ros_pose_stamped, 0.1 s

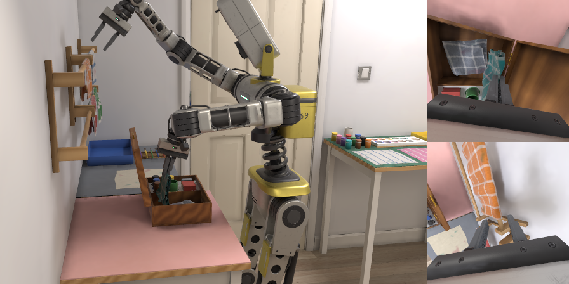R 593 -243 627, 61 6 -79, 79 -1 61, 42. L 376 -87 170, 28 -2 -96, 96 0 28, 3. Base. Camera 572 1535 716, -22 -94 -25, -98 22 2
right_pose: {position: {x: 0.5935, y: -0.2429, z: 0.6268}, orientation: {x: 0.665, y: 0.672, z: 0.250, w: 0.208}}
right_gripper: {position: 0.0418}
left_pose: {position: {x: 0.3755, y: -0.0865, z: 0.1702}, orientation: {x: 0.702, y: 0.697, z: 0.092, w: 0.108}}
left_gripper: {position: 0.0029}
base: {forward: 0.0000, left: 0.0000, turn_left: 0.000}

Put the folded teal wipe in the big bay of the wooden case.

right_pose: {position: {x: 0.5935, y: -0.2429, z: 0.6265}, orientation: {x: 0.665, y: 0.672, z: 0.250, w: 0.208}}
left_pose: {position: {x: 0.3764, y: -0.0860, z: 0.1602}, orientation: {x: 0.703, y: 0.697, z: 0.092, w: 0.108}}
left_gripper: {position: 0.0000}
base: {forward: 0.0001, left: 0.0000, turn_left: 0.000}
